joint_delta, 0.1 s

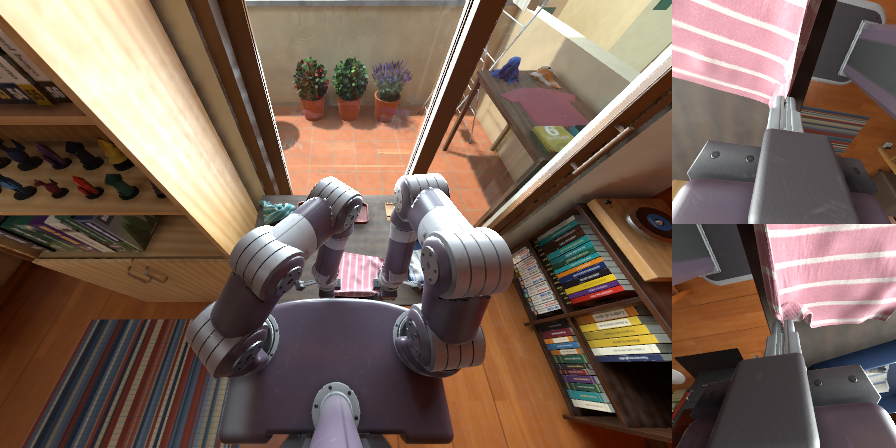R joints -6 29 65 104 0 -17 -84, 244 -171 58, -1 0 -100, 100 0 -1, 3. L joints -41 51 30 115 1 -17 -50, 248 29 53, 1 0 -100, -100 0 -1, 2. Torso joints 833. Base. Head 0 57. Camera 12 -1 895, 54 0 -84, 0 -100 0

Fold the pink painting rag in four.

R506477490520499514485501 L511478489511500522484501 B500500500 E499500
